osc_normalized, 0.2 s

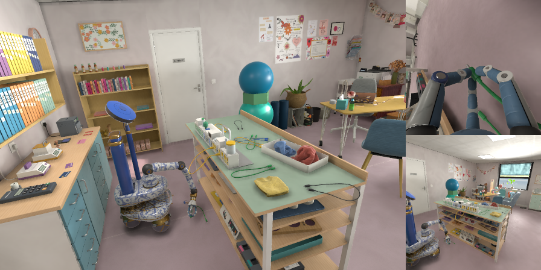R 402 -205 115, -34 -75 -57, 22 52 -82, 11, tips 0 -12 144, 14 5 146, -13 5 146. Base. Camera 179 -1975 1660, 21 91 -36, 96 -26 -8

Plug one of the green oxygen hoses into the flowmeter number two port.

[0.001, 0.001, 0.092, 0.000, 0.000, 0.000, 1.00, 0.000, 0.000, 0.000, -0.005, 0.000, -0.007, 0.000, 0.000, 0.000, 0.000, 0.000, 0.000]
